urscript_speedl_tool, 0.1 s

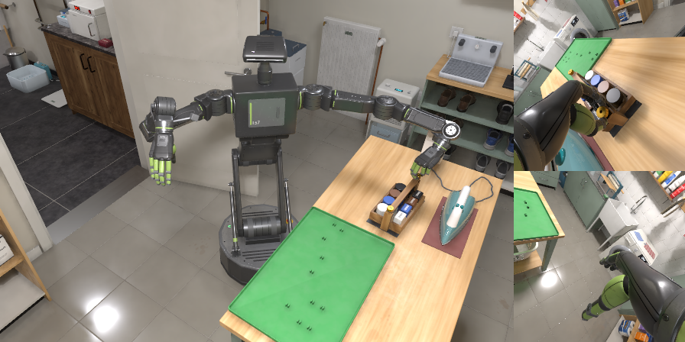R -297 906 1084, 0 100 0, -4 0 -100, 96, tips 15 -12 123, 21 106 124, 4 106 125, -13 107 122, -28 104 102. L 695 1126 1327, -2 100 -3, 86 3 50, 19, tips 13 -29 124, 24 -64 125, 6 -63 125, -10 -43 56, -22 -42 51. Base. Camera 1256, 0 64 77, 100 0 0

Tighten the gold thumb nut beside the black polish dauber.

speedl(in_tool([0.000, 0.000, 0.000, 0.00, 0.00, 0.00]), a=5) # right
rq_move(0) # right
set_thumb([0.000, 0.000, 0.000]) # right
set_index([0.000, 0.000, 0.000]) # right
set_middle([0.000, 0.000, 0.000]) # right
set_ring([0.000, 0.000, 0.000]) # right
set_little([0.000, 0.000, 0.000]) # right
speedl(in_tool([0.003, 0.000, -0.007, -0.02, 0.00, -0.68]), a=5) # left
rq_move(188) # left
set_thumb([0.000, 0.023, 0.004]) # left
set_index([0.001, -0.025, 0.000]) # left
set_middle([-0.001, -0.024, 0.001]) # left
set_ring([0.000, 0.000, 0.000]) # left
set_little([0.000, 0.000, 0.000]) # left
set_base([0.000, 0.000, 0.00])
